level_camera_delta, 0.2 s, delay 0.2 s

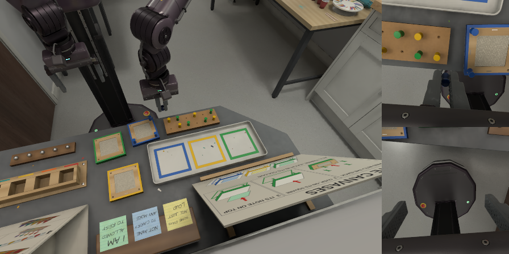R -343 445 472, 0 100 0, -90 0 -43, 110. L -89 522 438, 0 100 0, -96 0 -28, 10. Base. Camera 1415, 2 83 56, 100 -2 0

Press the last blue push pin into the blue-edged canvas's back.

R500500499500500500500 L413516479500500500490 B500500500
